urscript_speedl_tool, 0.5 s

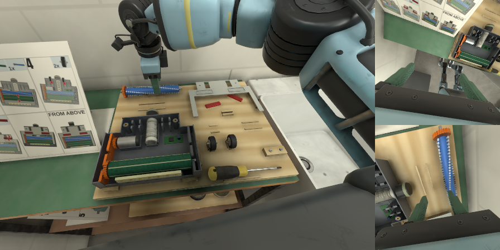R -104 307 419, -2 99 15, -11 -15 98, 50. L -320 101 94, 0 100 0, 98 0 21, 110. Base. Head -12 52. Camera 412, 0 79 62, 100 0 0

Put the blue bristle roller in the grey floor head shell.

speedl(in_tool([-0.005, 0.059, 0.043, -0.16, -0.02, 0.00]), a=5) # right
rq_move(138) # right
speedl(in_tool([0.000, 0.000, 0.000, 0.00, 0.00, 0.00]), a=5) # left
rq_move(0) # left
set_base([0.000, 0.000, 0.000])
set_head([0.00, 0.00])
